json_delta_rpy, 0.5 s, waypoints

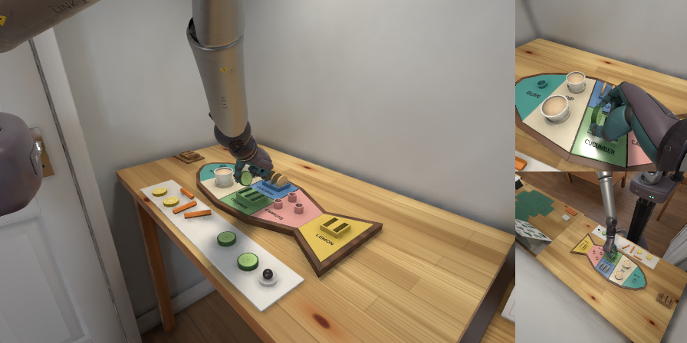R 592 88 82, 0 47 -88, 100 1 0, 24, tips 15 19 124, 15 72 125, 6 45 65, -10 42 57, -22 41 52. Base. Camera 165 -492 413, 57 71 -40, 77 -64 -2

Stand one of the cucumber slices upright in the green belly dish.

{"arm": {"position": {"x": -0.1, "y": 1.7, "z": 0.2}, "rotation": {"roll": -0.1, "pitch": -0.1, "yaw": 0.0}, "grip": 0.09, "thumb": {"thumb_x": 0.8, "thumb_y": 6.3, "thumb_z": -0.7}, "index": {"index_x": 1.4, "index_y": -6.1, "index_z": -1.0}, "middle": {"middle_x": 0.0, "middle_y": 0.1, "middle_z": 0.0}, "ring": {"ring_x": -0.2, "ring_y": 0.2, "ring_z": -0.3}, "little": {"little_x": 0.6, "little_y": -0.4, "little_z": 0.2}}}
